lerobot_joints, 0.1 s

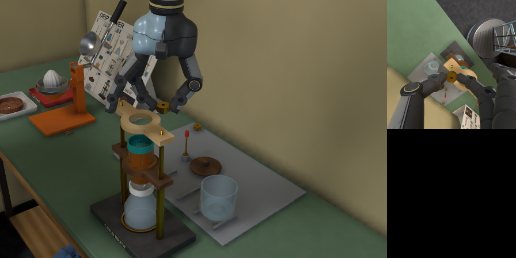R joints 37 35 36 123 -36 33 -137, 589 -64 380, -1 1 -100, -95 30 1, 21, tips 0 -23 175, 30 95 176, 0 21 177, -30 100 175. Torso joints 793. Base. Camera 447 -808 771, 23 83 -51, 97 -23 6
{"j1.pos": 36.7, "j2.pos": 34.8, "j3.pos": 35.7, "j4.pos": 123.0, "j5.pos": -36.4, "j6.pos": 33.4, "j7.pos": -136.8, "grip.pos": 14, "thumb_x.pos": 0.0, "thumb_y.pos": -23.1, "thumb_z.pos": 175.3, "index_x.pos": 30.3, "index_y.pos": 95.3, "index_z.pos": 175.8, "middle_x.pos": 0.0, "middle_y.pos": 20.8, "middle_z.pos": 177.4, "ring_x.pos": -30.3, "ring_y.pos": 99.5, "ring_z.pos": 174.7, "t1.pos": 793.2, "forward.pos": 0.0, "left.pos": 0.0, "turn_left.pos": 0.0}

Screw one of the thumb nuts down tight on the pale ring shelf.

{"j1.pos": 35.5, "j2.pos": 35.7, "j3.pos": 34.2, "j4.pos": 123.2, "j5.pos": -37.6, "j6.pos": 32.1, "j7.pos": -135.4, "grip.pos": 4, "thumb_x.pos": 0.0, "thumb_y.pos": -15.3, "thumb_z.pos": 172.4, "index_x.pos": 30.3, "index_y.pos": 95.0, "index_z.pos": 176.0, "middle_x.pos": 0.0, "middle_y.pos": 8.9, "middle_z.pos": 173.4, "ring_x.pos": -30.3, "ring_y.pos": 99.2, "ring_z.pos": 174.9, "t1.pos": 793.3, "forward.pos": 0.1, "left.pos": 0.0, "turn_left.pos": 0.0}
